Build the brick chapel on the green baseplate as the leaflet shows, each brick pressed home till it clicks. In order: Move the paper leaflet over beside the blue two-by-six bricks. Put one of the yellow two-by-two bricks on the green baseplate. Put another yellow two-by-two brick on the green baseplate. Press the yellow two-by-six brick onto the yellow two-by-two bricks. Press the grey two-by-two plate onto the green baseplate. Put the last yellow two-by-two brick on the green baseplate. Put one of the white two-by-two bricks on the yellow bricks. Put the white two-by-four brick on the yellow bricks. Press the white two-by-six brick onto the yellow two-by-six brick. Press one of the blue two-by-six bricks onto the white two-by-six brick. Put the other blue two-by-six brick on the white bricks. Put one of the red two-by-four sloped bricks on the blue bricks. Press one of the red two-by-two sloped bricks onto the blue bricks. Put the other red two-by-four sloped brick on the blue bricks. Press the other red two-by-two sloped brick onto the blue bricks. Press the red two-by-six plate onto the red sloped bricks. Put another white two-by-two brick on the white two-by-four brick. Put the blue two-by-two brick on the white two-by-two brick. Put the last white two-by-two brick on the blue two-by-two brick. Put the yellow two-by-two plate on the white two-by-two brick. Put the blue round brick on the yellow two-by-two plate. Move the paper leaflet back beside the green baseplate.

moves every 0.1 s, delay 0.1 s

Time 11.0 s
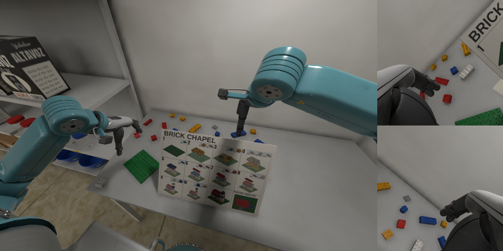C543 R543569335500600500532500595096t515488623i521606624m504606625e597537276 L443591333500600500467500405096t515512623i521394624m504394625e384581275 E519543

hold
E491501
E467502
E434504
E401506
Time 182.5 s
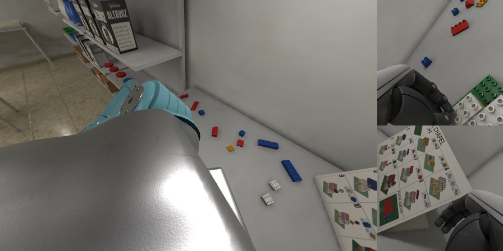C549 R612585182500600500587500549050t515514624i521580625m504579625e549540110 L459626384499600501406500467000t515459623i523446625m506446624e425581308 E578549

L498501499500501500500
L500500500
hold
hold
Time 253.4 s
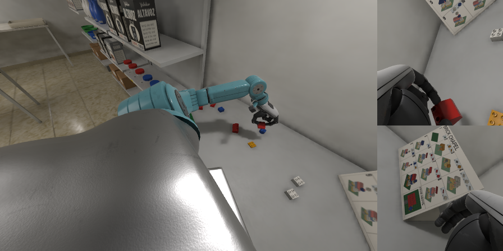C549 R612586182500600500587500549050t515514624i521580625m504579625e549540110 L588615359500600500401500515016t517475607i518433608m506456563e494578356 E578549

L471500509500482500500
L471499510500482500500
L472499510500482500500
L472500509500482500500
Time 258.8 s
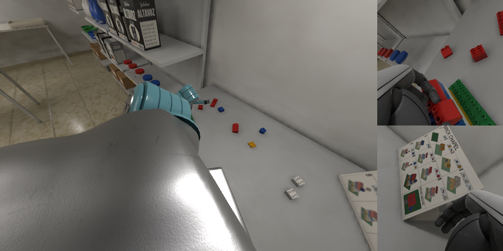C549 R612586182500600500587500549050t515514624i521580625m504579625e549540110 L497625388502600497525497403022t517480607i518429608m506456563e443592324 E578549

L500496500i499499499m500501507
L498497498502500502500m500500505
L496499497503501503500m500499504
L497501497
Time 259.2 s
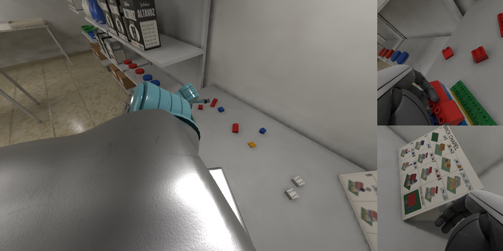C549 R612586182500600500587500549050t515514624i521580625m504579625e549540110 L496623388501600499525498403024t517480607i517426607m506457572e443592324 E578549

L499501499501500500500t499500499
L500501500
hold
hold
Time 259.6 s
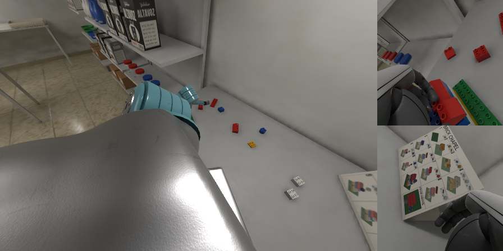C549 R612586182500600500587500549050t515514624i521580625m504579625e549540110 L496624387500600501525501403024t516480606i516426607m506457574e442592323 E578549

L499500500t501496500i501505500
Lt501490500i501511500
Lt501490500i501512500
Lt501491500i501510500
Lt501494500i501505500
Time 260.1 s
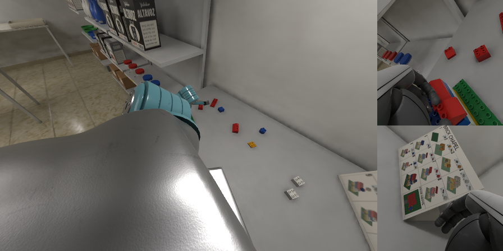C549 R612586182500600500587500549050t515514624i521580625m504579625e549540110 L495624387500600501525501403012t517473606i517435608m506457574e442591323 E578549

L500501501t499505499i500501499
Lt500503498i501503498m500500498
Lt500502498m500500497
L499500499t501498499i501505499m500500497
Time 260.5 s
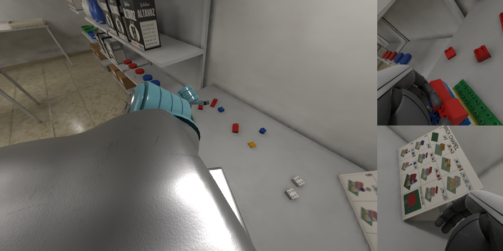C549 R612586182500600500587500549050t515514624i521580625m504579625e549540110 L495624387500600501525501403012t517474606i518437607m506457573e442591323 E578549

L497500498t500497500m500500497
L496500499m500500497
L496500499t499497499i500505498m500500497
L497501499m500500497
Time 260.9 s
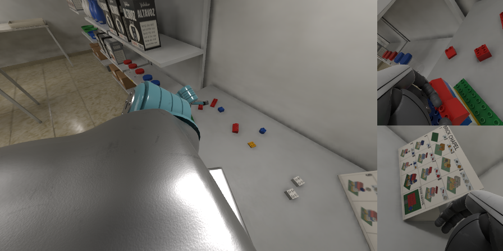C549 R612586182500600500587500549050t515514624i521580625m504579625e549540110 L494624387500600501525501403011t518473607i518438608m506456569e441591322 E578549

L497501499m500500497
L498501500
Lm500500497
hold
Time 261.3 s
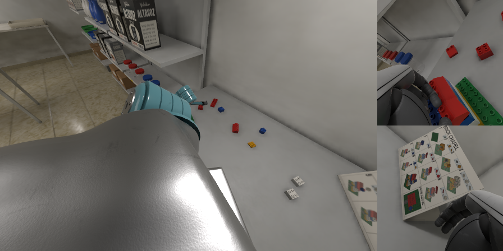C549 R612586182500600500587500549050t515514624i521580625m504579625e549540110 L493624387500600501525501403011t518473607i518438608m506456566e440591321 E578549

L499501500
Lm500499499
L500502499
hold
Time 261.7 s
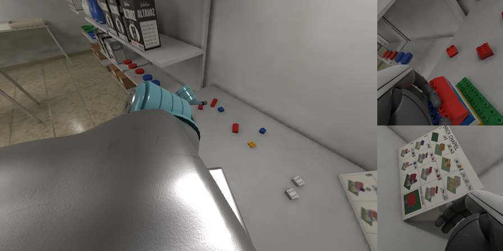C549 R612586182500600500587500549050t515514624i521580625m504579625e549540110 L493624387500600501525501403011t518473607i518438608m506456564e440591321 E578549

L501502500
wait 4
L500502500
hold
hold
L500501500t499499499i500503499
L500500500t499500500i500501500e498497503
Lt500501500i500499500
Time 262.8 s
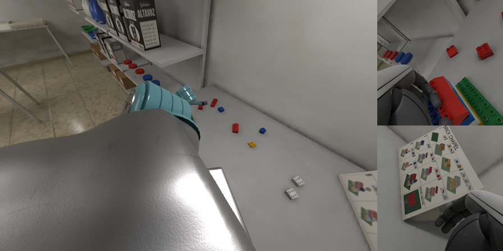C549 R612586182500600500587500549050t515514624i521580625m504579625e549540110 L493624387500600501525501403011t518473607i518438608m506455563e440591321 E578549

Lt500502500i500498500
Lt500503500i500497500
Lt500505500i499493500m500501503
Li499493500m500500506
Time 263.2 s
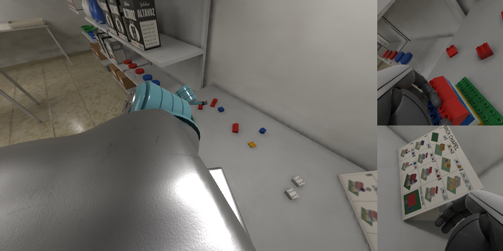C549 R612585182500600500587500549050t515514624i521580625m504579625e549540110 L493623387500600501525500403014t517475607i518436608m506455563e440590322 E578549

L501499500500499500500t499501500m500501507
L502499499500493500500m500500506
L502500498500487500500m500500505
L502501499500490500500
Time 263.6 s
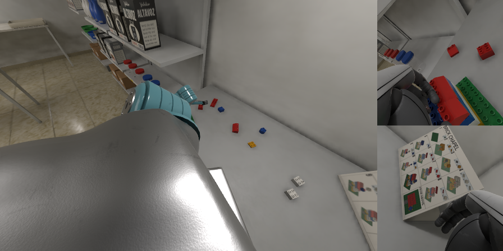C549 R612585182500600500587500549050t515514624i521580625m504579625e549540110 L493623386500600501529500404020t517478607i517429608m506457570e441591322 E578549

Lm500500502
Lm500500501
Lm500500501
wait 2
Lt501494500i501506500
L500501499500501500500t501488500i501511500
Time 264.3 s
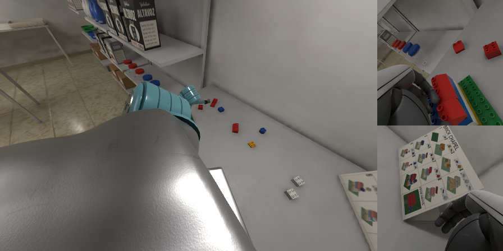C549 R612585182500600500587500549050t515514624i521580625m504579625e549540110 L494623386500600500537500407020t516478607i517429608m506456574e444593323 E578549

Lt500498499i500502499
Lt500504500i500501500
Lt500503499i500502499m500500499
L500500500500501500500t501499499i501505499m500500497
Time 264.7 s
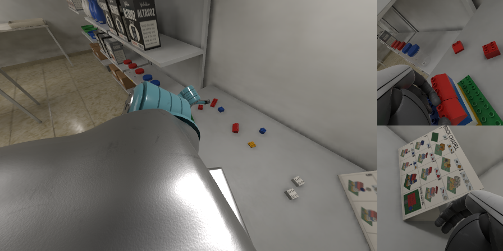C549 R612585182500600500587500549050t515514624i521580625m504579625e549540110 L494624386500600501536500407013t517473607i517434607m506456574e443593323 E578549

L499500501500507500500t501496499
L498499502500512500500t500496499i500504499m500500497
L498500503500509500500i500503499m500500497
Lt500496499i501504499m500500497
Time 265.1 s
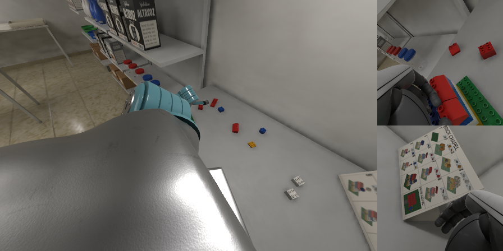C549 R612585182500600500587500549050t515514624i521580625m504579625e549540110 L494623386500600501528500404011t518473606i518437607m506456571e441591322 E578549

Li501505498m500500497
L499501500m500500497
L500502499
Lm500500497
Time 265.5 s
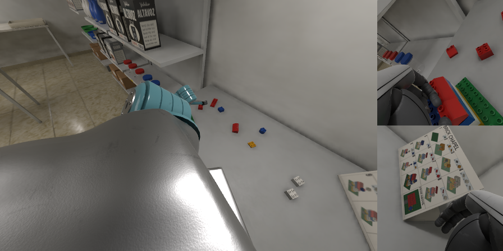C549 R612586182500600500587500549050t515514624i521580625m504579625e549540110 L493623387500600501525501403010t518472607i518437608m506456567e440591322 E578549

hold
L501502499
L501502500t500497498m500499498
hold
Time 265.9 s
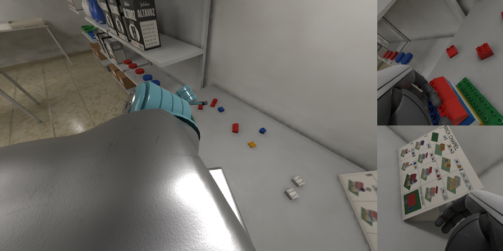C549 R612585182500600500587500549050t515514624i521580625m504579625e549540110 L493623387500600501525501403010t517472607i518437608m506456564e440591321 E578549

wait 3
L500502500
L500503500
hold
hold
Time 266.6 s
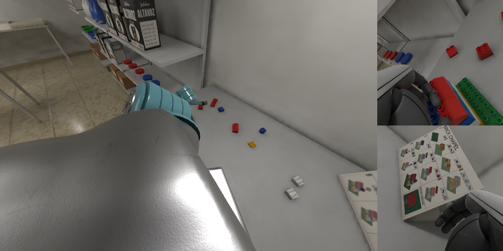C549 R612586182500600500587500549050t515514624i521580625m504579625e549540110 L493624387500600501525501403011t517472607i518436608m506455563e440591322 E578549

hold
L501502500
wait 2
L500501500t500499499i500503499
L500500500t500500501i500501500
Lt500501500i500499500
Lt500502500i500498500
Lt500503500i500497500
L500499500t500504500i500495500m500500501
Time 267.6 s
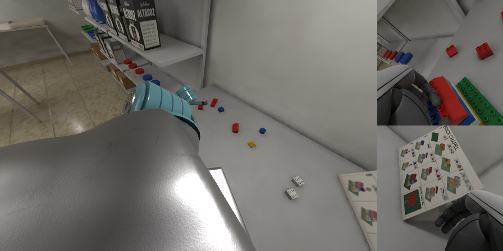C549 R612585182500600500587500549050t515514624i521580625m504579625e549540110 L493624387500600501525501403013t517473607i518435608m506455563e440591321 E578549

L500497500i499495500m500501505
L500495500m500502507
L500496500t500500499m500501508
Lm500500506
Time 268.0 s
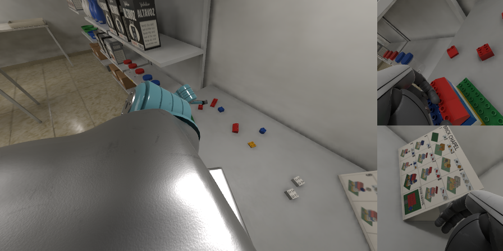C549 R612585182500600500587500549050t515514624i521580625m504579625e549540110 L493622387500600501525501403018t517477607i517430608m506457569e440591322 E578549

Lm500499504
hold
Lt500497500i500503500
Lt500495500i501505500m500500501
hold
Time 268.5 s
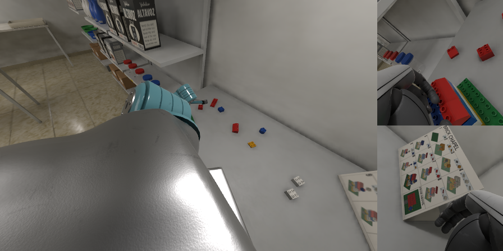C549 R612585182500600500587500549050t515514624i521580625m504579625e549540110 L493622387500600501525501403017t517476606i517430608m506456574e440591322 E578549

Li500505500
Li500505500
Lt500499500i500505500
Lt501498500i501505500
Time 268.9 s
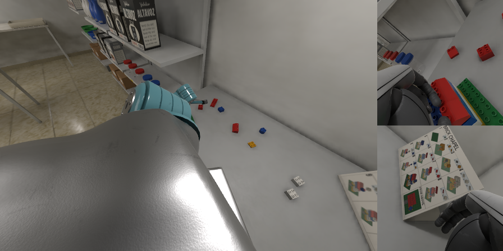C549 R612585182500600500587500549050t515514624i521580625m504579625e549540110 L493622387500600501525501403010t517471606i518436608m506456574e440591322 E578549

Lt501497500i501505500
Lt500496500i501505500
Lt500496500
Lt500496500
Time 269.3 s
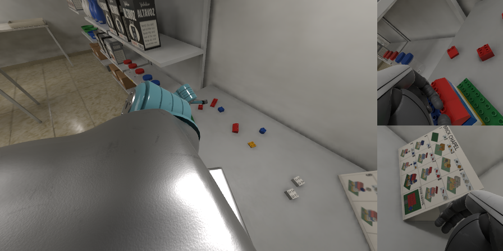C549 R612585182500600500587500549050t515514624i521580625m504579625e549540110 L493622387500600501525501403004t518468606i519442608m506456574e440591322 E578549

Lt500497500
Lt500497500
Lt500499500
Lt500499498i500503498m500500499
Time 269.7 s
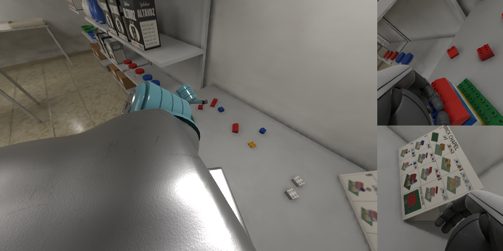C549 R612585182500600500587500549050t515514624i521580625m504579625e549540110 L493622387500600501525501403000t518463606i519445607m506456574e440591322 E578549

Lt500499500i499500500m499500500
L501500500t500499499i500502499m500500499
L502500500t501496498i501504498m500500498
L503500500499500500500t500499500i500499500m500500501
L503500500
Lt499501502
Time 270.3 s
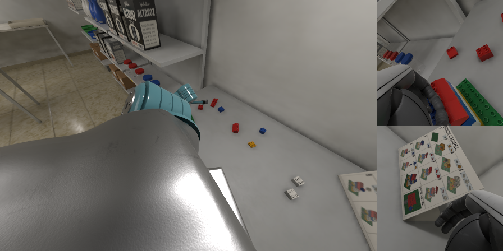C549 R612585182500600500587500549050t515514624i521580625m504579625e549540110 L494622387500600500525500403000t518461605i519447606m506456573e441591322 E578549

hold
hold
L499503500500499500500
L499506500
L500507499
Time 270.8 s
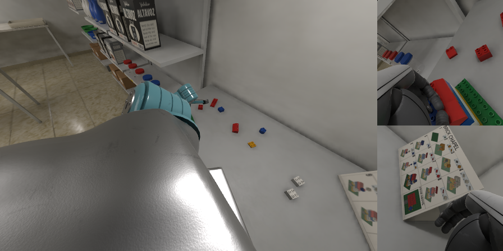C549 R612585182500600500587500549050t515514624i521580625m504579625e549540110 L494622387500600500525500403000t517462607i519444607m506456575e441591323 E578549

L501507499
L501509499500500500500i500500501
L501510499i499499502
L501511499t501501501e499499499
